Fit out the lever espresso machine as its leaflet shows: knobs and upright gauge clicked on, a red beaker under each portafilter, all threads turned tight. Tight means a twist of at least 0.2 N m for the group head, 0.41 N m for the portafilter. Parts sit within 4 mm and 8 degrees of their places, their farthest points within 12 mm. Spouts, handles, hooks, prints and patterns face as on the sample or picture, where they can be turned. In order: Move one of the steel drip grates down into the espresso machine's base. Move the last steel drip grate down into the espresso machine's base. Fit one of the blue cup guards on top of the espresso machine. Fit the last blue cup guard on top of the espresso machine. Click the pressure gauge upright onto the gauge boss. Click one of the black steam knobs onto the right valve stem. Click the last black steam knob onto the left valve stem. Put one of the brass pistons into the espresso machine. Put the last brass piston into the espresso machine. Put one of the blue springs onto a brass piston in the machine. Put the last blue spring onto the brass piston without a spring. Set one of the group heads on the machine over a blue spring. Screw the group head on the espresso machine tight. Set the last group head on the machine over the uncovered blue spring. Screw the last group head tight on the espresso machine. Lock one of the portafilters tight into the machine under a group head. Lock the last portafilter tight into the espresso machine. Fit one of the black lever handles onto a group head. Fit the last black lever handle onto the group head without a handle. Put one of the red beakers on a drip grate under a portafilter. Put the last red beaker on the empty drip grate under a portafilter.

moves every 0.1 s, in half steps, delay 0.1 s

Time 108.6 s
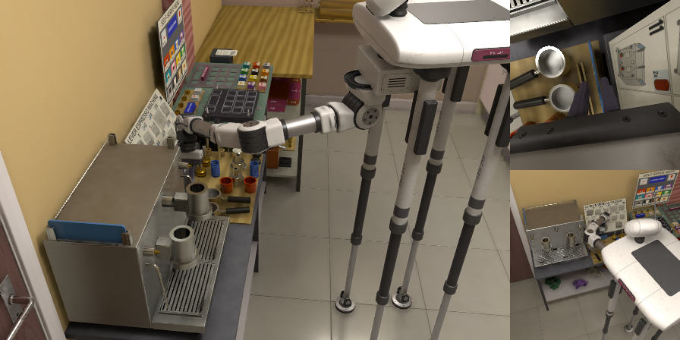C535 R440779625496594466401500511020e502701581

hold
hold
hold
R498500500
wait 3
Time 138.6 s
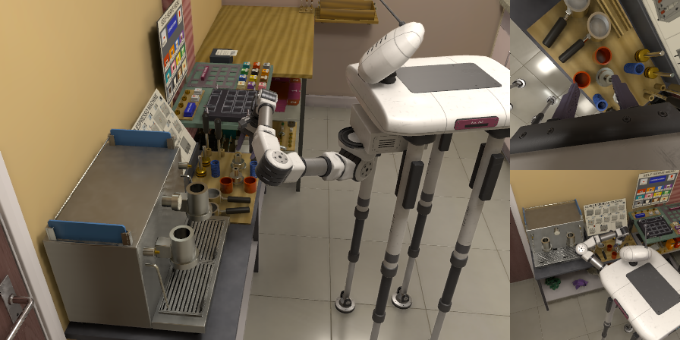C535 R495759648468595495420476555054e517714558

R519536605500520476500e448522595
R521538604500520474500e454528595
R522544602502520476500e460536592
R520548597504520476500
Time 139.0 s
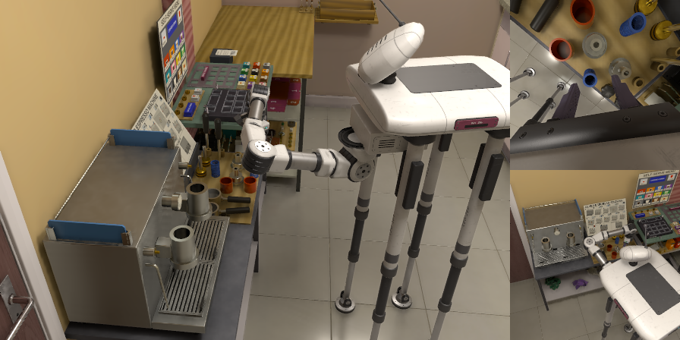C535 R499767670485599497425491566054e506718579

R519552583503518478500
R518554565503514484500
R511548541503508490500
R505538518502504496500
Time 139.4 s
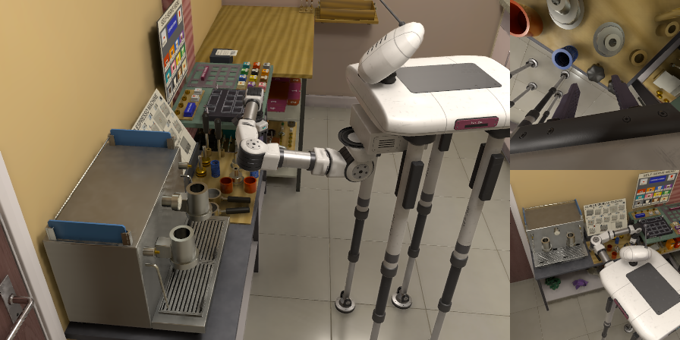C535 R503778686499600499433500574054e500726595

R502522504
hold
hold
hold
R502522496500498500500
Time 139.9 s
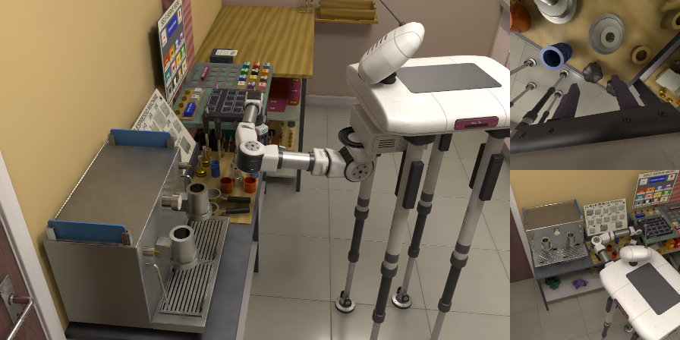C535 R504782688500600500434500575054e500729597

R504544494500496500500
R504554496
R502550498
R502544498
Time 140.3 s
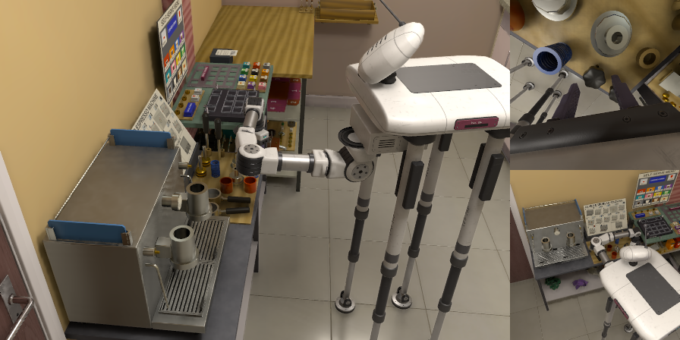C535 R504789687500600500433500574054e499733596

R500536500
R500522500
hold
hold
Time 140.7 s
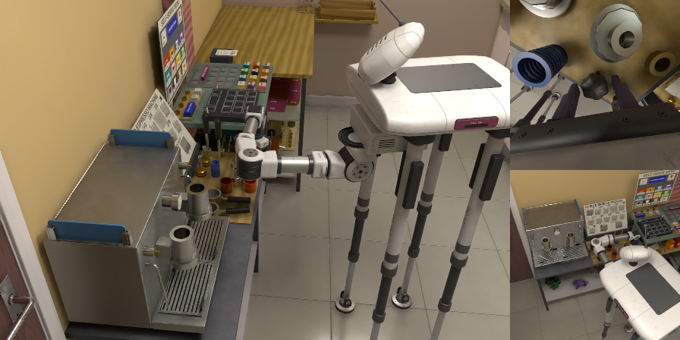C535 R505797687500600500433500574054e499736596

R500500500500500500460
R500500500500500500460
R500500500500500500460
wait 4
R500500500500500500460
R500500500500500500490
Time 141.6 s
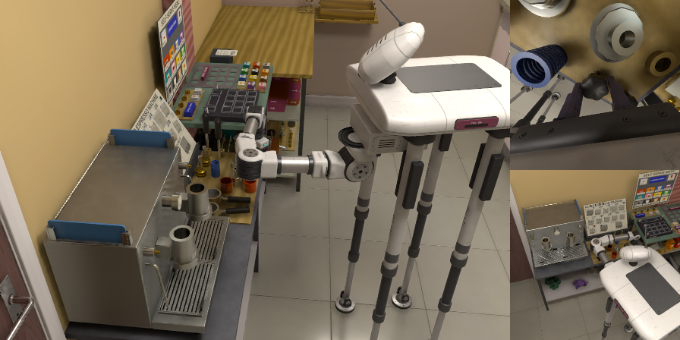C535 R505797687500600500433500574040e499736596

R500500500500500500490
R500500500500500500490
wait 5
R500476500e500498498
R498452498
R495434490500498506500
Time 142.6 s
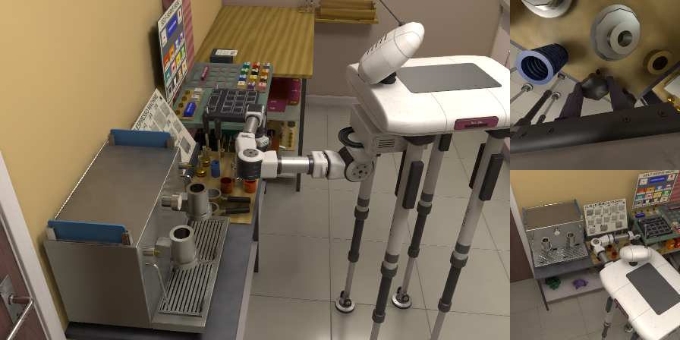C535 R505793687500600500433500574039e499736596

R489426477501498510500
R481424453503498520500
R470428432502496528500
R465436418504496534500
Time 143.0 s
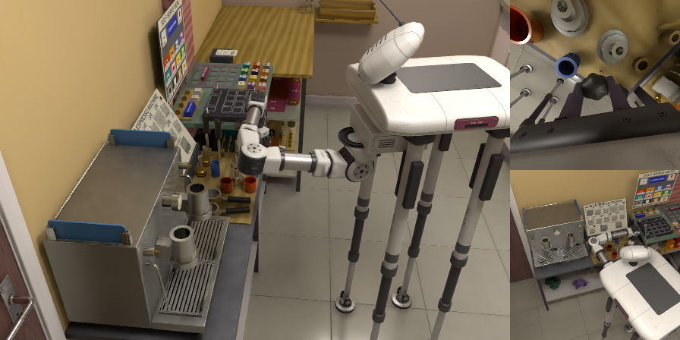C535 R501778680489599502432491573039e501727590

R462442409504496536500
R460450403504496538500e547474399
R460454403506496538500e555484397
R462456403506496536500
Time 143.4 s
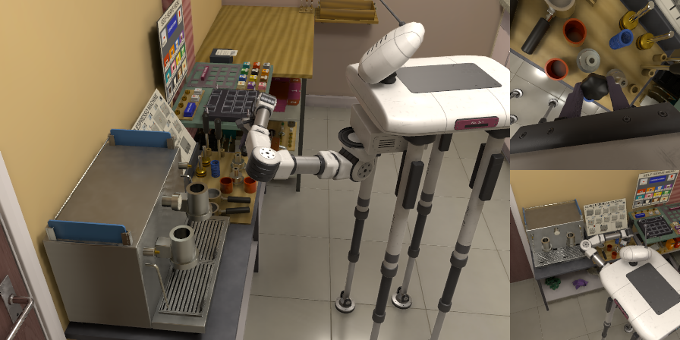C535 R493766660463593505435470570039e509718570

R462454401504496534500
R462456399504496532500
R464456402506496530500
R464454402504496528500
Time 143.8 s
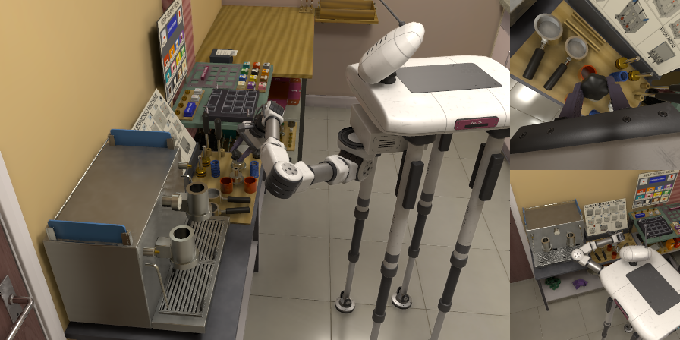C535 R485757639441580507443452567039e524717548

R466452402504496526500
R466452402504498526500
R466452402504498526500
R468452402504498526500
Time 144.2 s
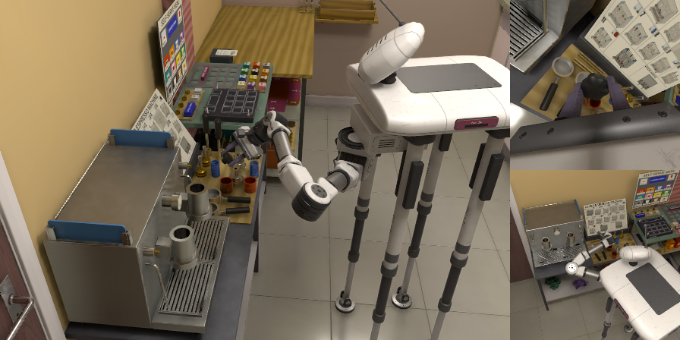C535 R477747619426567509453439564039e543724530

R468450402506498530500
R466450402508496535500
R466452404509496541500
R465460414511498547500
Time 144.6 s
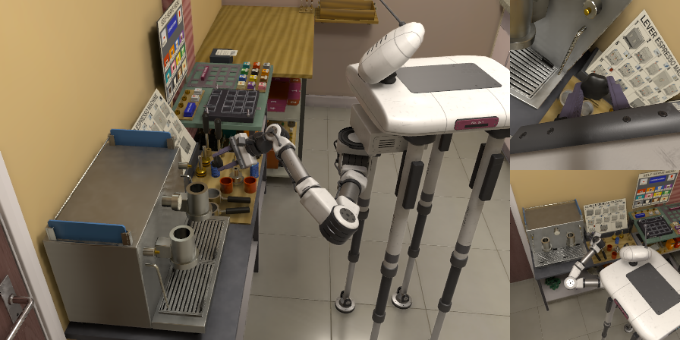C535 R470736598412547510467426559039e563737519

R469466426511498551500
R470474442511498551500e543626513
R470484460509498547500e525620524
R469492480506498532500e498584524
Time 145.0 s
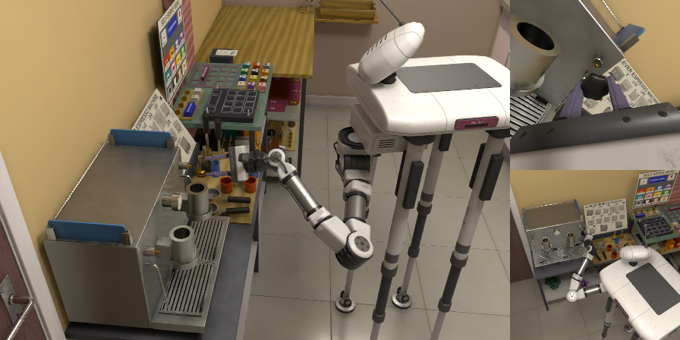C535 R463729584401512512496415552039e576761518

R468498494503498516500
R478500501
hold
hold
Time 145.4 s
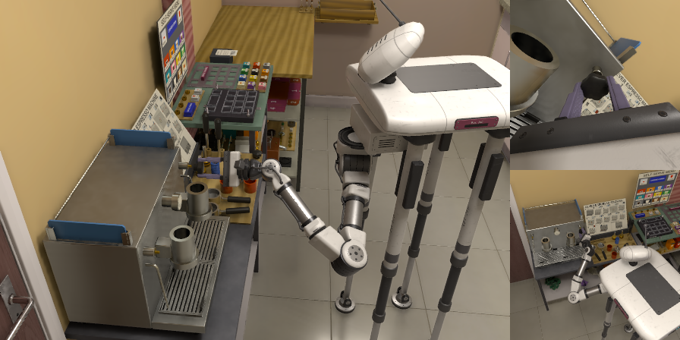C535 R458728582401501511505414550039e574773522

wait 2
R496498502504502502500
R492496503506502502500
R488496503
R486498503
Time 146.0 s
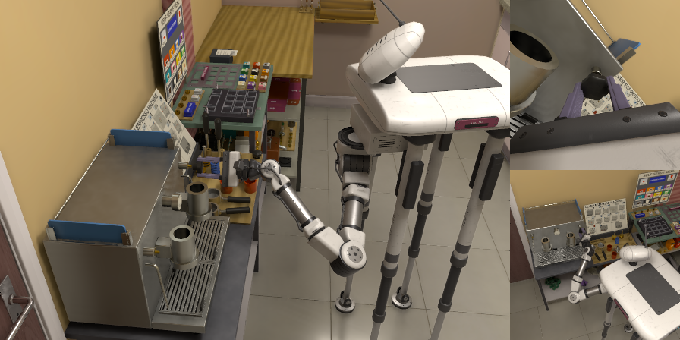C535 R457728583401500512506413548039e573774523

R484500503
R484500501
R490500501
hold
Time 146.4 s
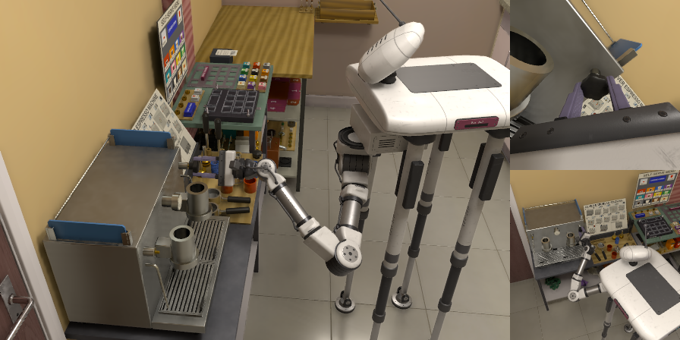C535 R454728583401500512506412548039e570774523

hold
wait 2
R488500501e494496498
R480500501e486492499
R490500501
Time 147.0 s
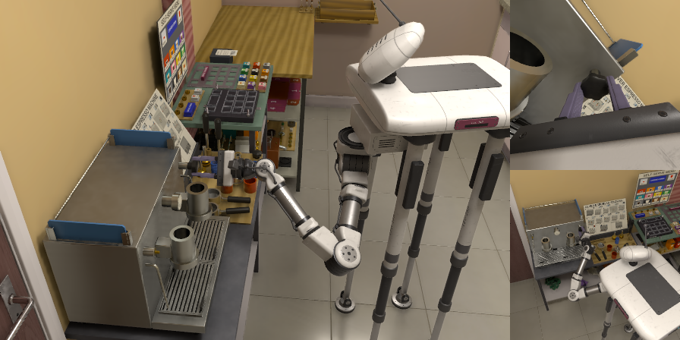C535 R453728583401500512506412548039e569774523

R504500498
R506500498
hold
hold
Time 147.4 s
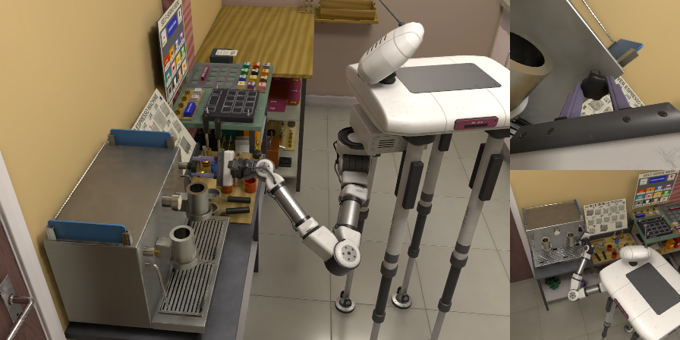C535 R453728583401500512506412548039e569774523

R504500500500500500513
hold
hold
hold
hold
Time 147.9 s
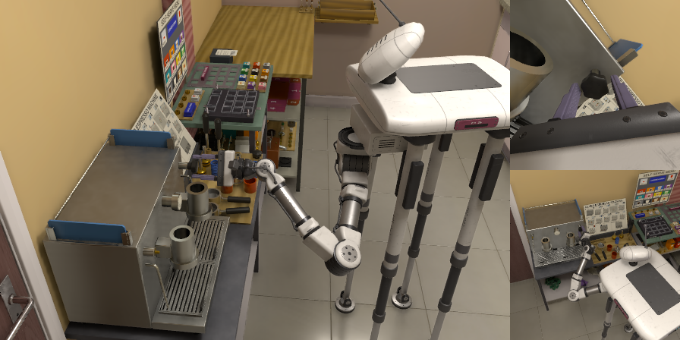C535 R453728583401499512506412548052e569774523

hold
R512500499
R532500498e530500494
R542496501496502496500
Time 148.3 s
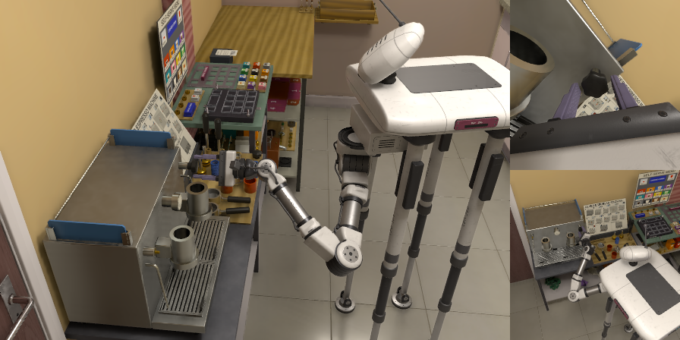C535 R455728583401499512506412548052e570774523

R539492511487502489500
R532490528475504482503
R525492548464508474500e496364470
R524496566458512469500e481340481
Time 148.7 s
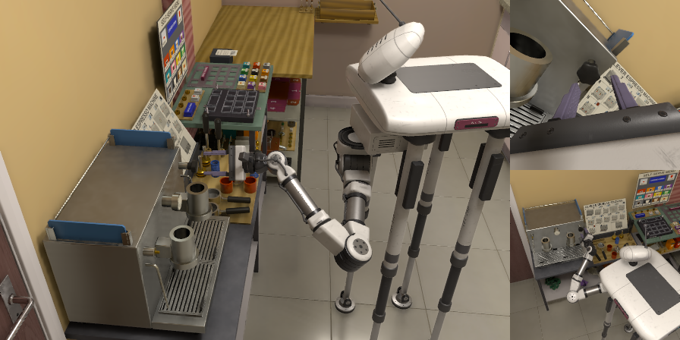C535 R463726587401510514500419559052e575764519

R525502576456514469500
R526512588458518469500
R528520598460520469500e444374527
R531526604464520472500e435384540
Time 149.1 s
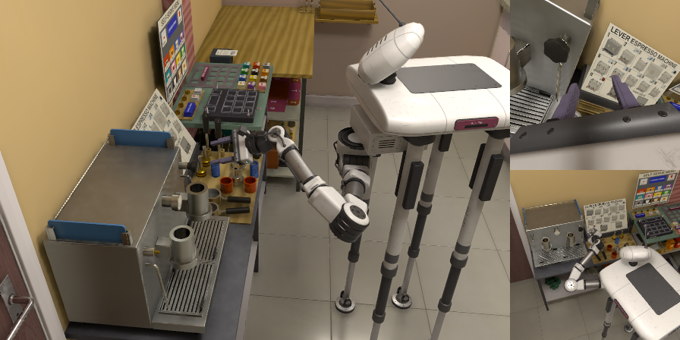C535 R469728604408537517492443582055e569733518

R533532606466520474500e427400549
R533536604469520476500e422416557
R531538604473520476500e408448560
R534540602475522478500e396482565
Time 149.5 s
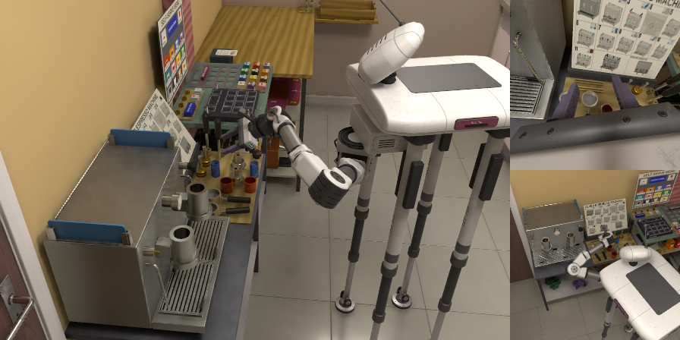C535 R476735626420557517496466594055e554711528

R534544602477522479500e385506573
R534544602477522479500e392502583
R536544602479522479500e396512592
R536544600481522481500e410508594
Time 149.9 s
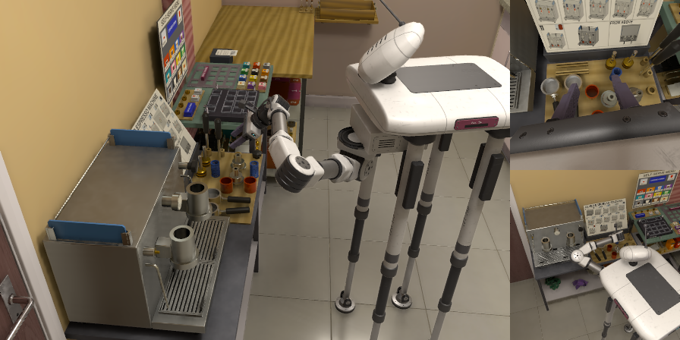C535 R484744647432571518508483598055e531709544

R534546600483522481500e426498597
R536548598483524481500
R536548598483526481500e437518602
R536550596483526481500e435544606
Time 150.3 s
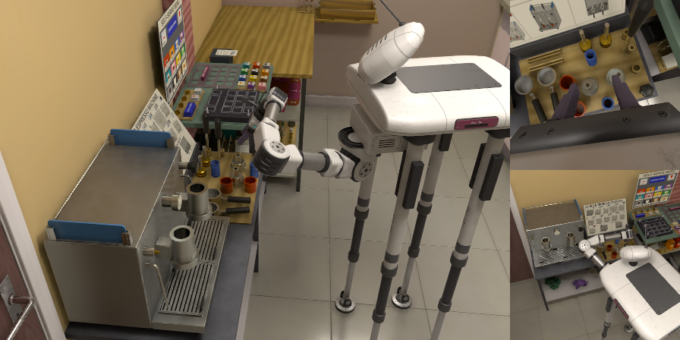C535 R492754668446582518523494597055e515709565

R536554596485526481500
R536556594487528479500
R538556593487530477500
R537560585487532477500
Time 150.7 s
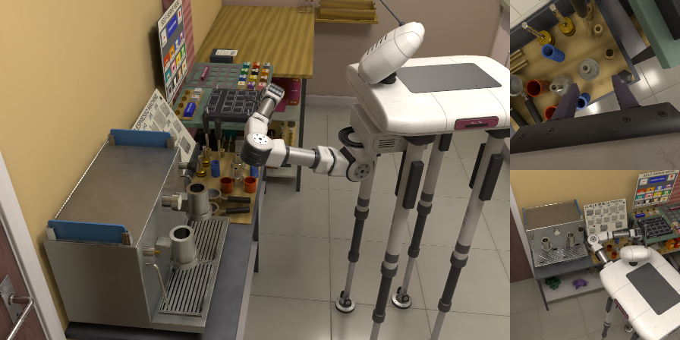C535 R499766689463591517542500591055e504716587

R531562574489530479500
R523558552493524484500
R512550529497514490500
R503534510
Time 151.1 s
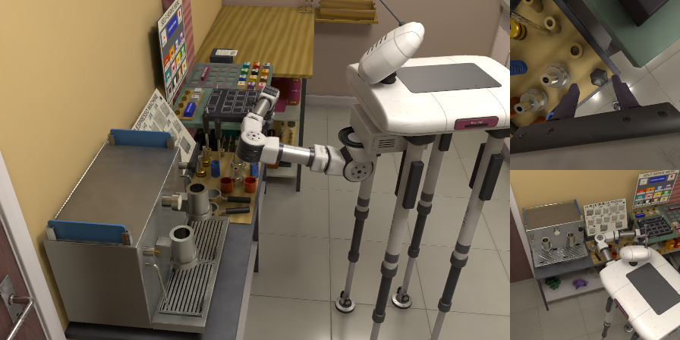C535 R506778702479596515559500581055e500724604

hold
R500502500
hold
hold
R500520500
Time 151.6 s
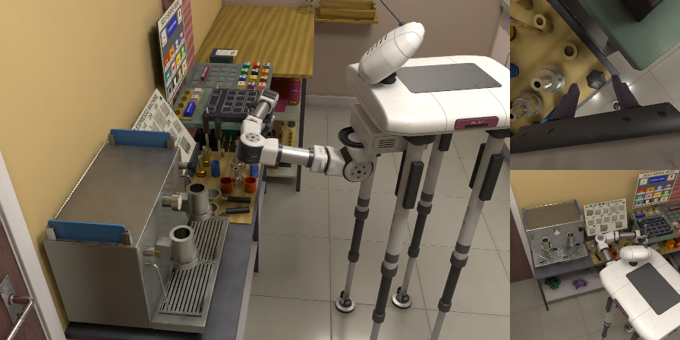C535 R506781703479597515559500581055e500726605

R500542498
R500552498500498500500
R500550500
R502544500
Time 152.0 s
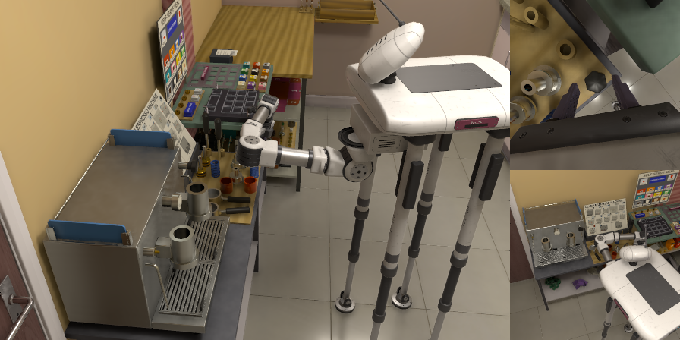C535 R506788703479597515559500581055e499729605

R502536500
R500522500
hold
hold
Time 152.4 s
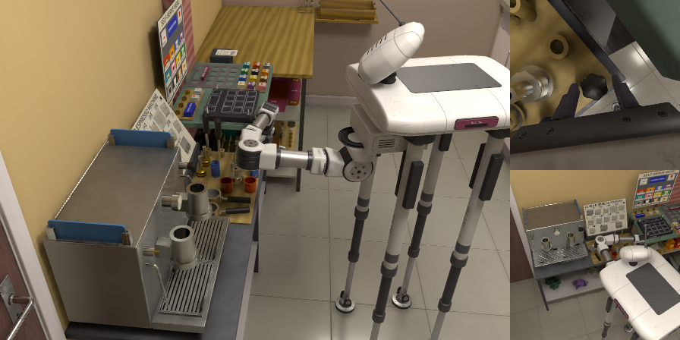C535 R506796703479597515558500581055e499733605

R500500500500500500460
R500500500500500500460
R500500500500500500460
R500500500500500500460
R500500498500500500490
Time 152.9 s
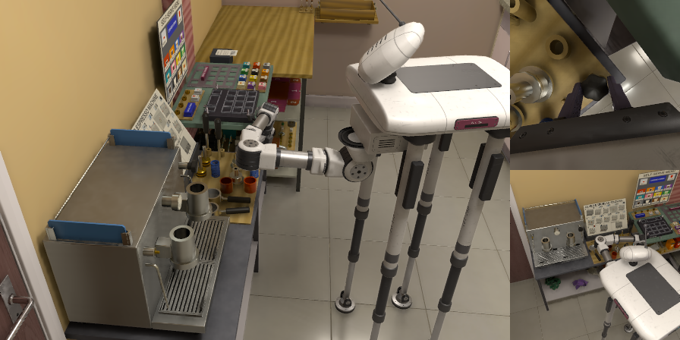C535 R506796703479597515558500581040e499733605

R500500500500500500490
R500500500500500500490
hold
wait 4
R500478500
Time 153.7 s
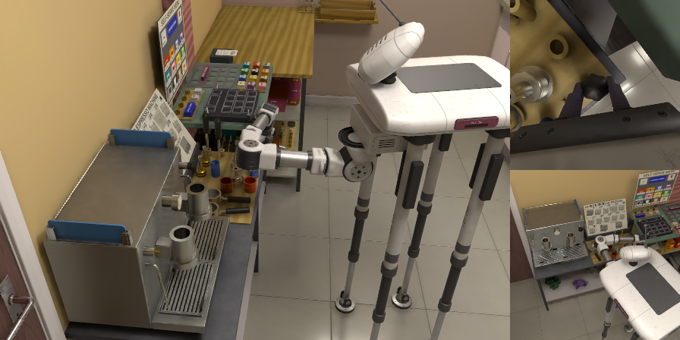C535 R506796703479597515558500581039e499733605

R500458498
R495452484500494502500
R488460465502486504500
R478460440503478508500e508478444
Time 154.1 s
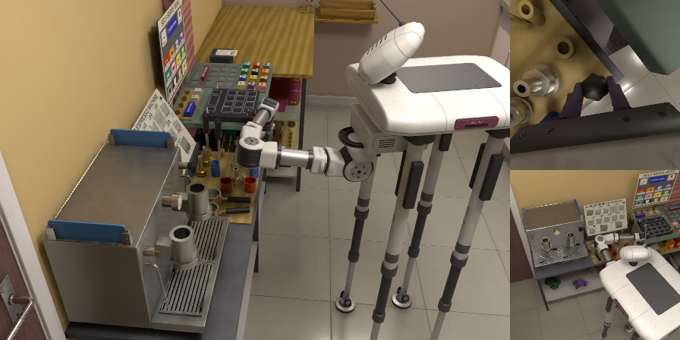C535 R506789701478596515557500582039e499729604

R473458420505470510500e511482423
R470456406507466510500e520476413
R468458402507464510500e526474405
R468458400509464511500
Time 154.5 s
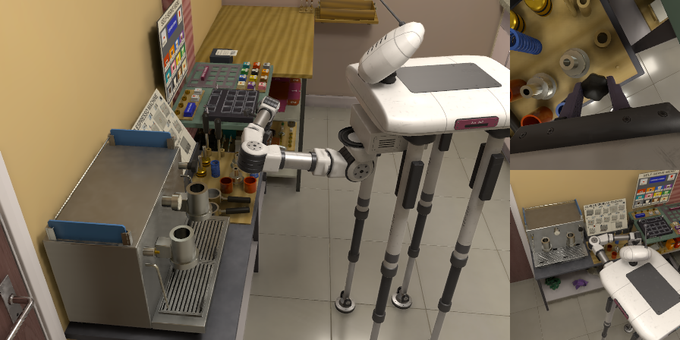C535 R500781686469594514540499592039e502725588

R470460400509464513500
R470460400511464513500
R472462398511464513500
R472462398513466513500
